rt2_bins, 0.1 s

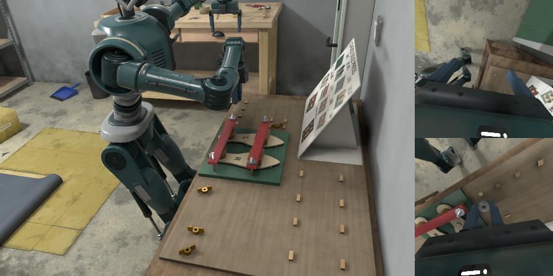R 378 42 119, 0 0 -100, 39 92 0, 24. L 306 401 287, 0 1 -100, 99 -12 -1, 110. Base. Camera 507 -1203 730, -17 83 -53, 99 15 -8

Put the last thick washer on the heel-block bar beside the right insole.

0 125 106 133 128 128 128 223 128 128 128 128 128 128 0 128 128 128
